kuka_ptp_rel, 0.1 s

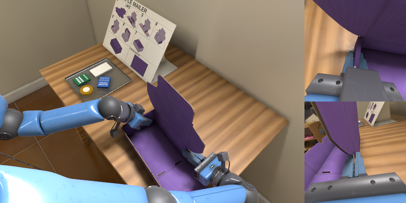R joints 23 32 33 68 -105 60, 530 -190 56, -1 98 -22, 100 1 -1, 6. L joints -30 -1 100 -15 -64 26, 516 21 33, 61 -8 -79, -12 -99 0, 14. Torso joints 658. Base. Camera 203 -388 774, 41 49 -77, 76 -64 0

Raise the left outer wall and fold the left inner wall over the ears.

R: PTP_REL {A1 -0.01, A2 0.18, A3 -0.36, A4 -0.04, A5 0.07, A6 -0.14}
R: GRIP(0.0)
L: PTP_REL {A1 0.03, A2 0.09, A3 -0.19, A4 0.01, A5 0.08, A6 0.00}
L: GRIP(11.6)
